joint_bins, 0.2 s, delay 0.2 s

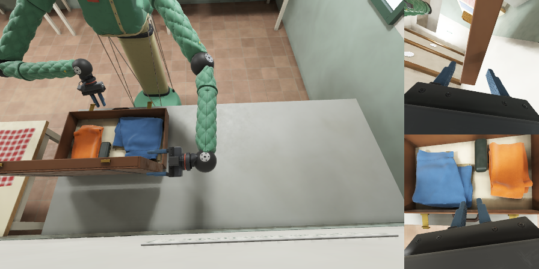R joints 50 43 -76 133 32 -89 71, 592 -73 1011, 47 10 -88, 20 -98 -1, 24. L joints 62 33 -44 47 142 -86 105, 1010 305 1204, 1 -100 0, 98 1 -21, 71. Torso joints 856. Base. Camera 1229 510 1894, -44 -1 -90, 2 100 -2

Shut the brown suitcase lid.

118 128 119 131 91 137 130 20 127 127 128 130 127 130 129 145 128 128 128 128
